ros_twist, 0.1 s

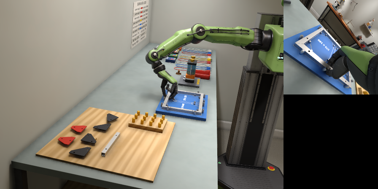R 338 -623 35, 22 -4 -97, 16 99 0, 10, tips 15 33 124, 24 58 126, 7 58 125, -10 43 56. Base. Camera 1779 -673 592, -93 -6 -36, -9 99 7

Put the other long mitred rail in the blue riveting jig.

twist: {linear: {x: 0.000, y: 0.000, z: 0.000}, angular: {x: 0.00, y: 0.00, z: 0.00}}
gripper: {position: 0.011}
thumb: {thumb_x: -0.006, thumb_y: -0.044, thumb_z: 0.006}
index: {index_x: 0.007, index_y: 0.026, index_z: 0.005}
middle: {middle_x: 0.003, middle_y: 0.027, middle_z: 0.006}
ring: {ring_x: 0.000, ring_y: 0.000, ring_z: 0.000}
cmd_vel: {linear: {x: 0.000, y: 0.000}, angular: {z: 0.00}}
